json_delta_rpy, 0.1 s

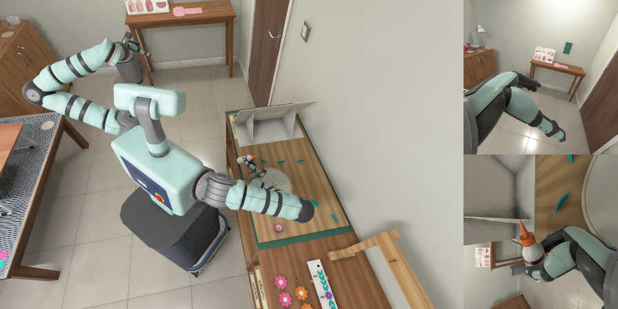R 384 -151 87, 25 95 18, 68 -4 -73, 28, tips 13 16 104, 17 56 105, 4 58 105. L 329 387 540, 80 -17 -57, -21 -98 0, 81, tips 13 10 103, 18 -89 104, 3 -89 105. Base. Camera -171 -441 1065, 45 31 -83, 59 -81 1

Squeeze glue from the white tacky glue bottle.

{"right": {"position": {"x": 1.2, "y": 0.3, "z": -0.2}, "rotation": {"roll": -2.5, "pitch": -2.6, "yaw": 1.4}, "grip": 0.17}}
